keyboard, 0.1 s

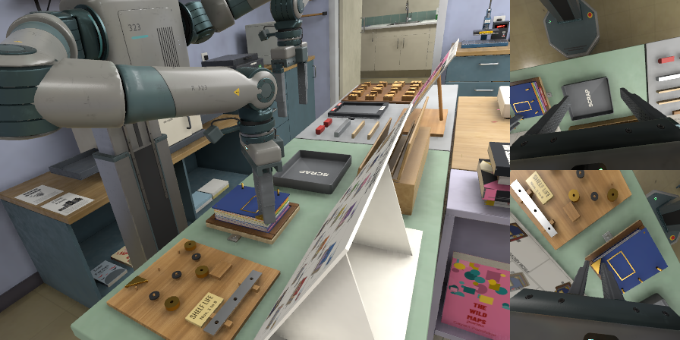R -17 369 573, 0 100 0, -26 0 97, 28. L 84 240 920, 0 100 1, 55 -1 84, 121. Camera 431, -5 42 90, 99 11 0

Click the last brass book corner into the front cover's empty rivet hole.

R> a4 r11 s1
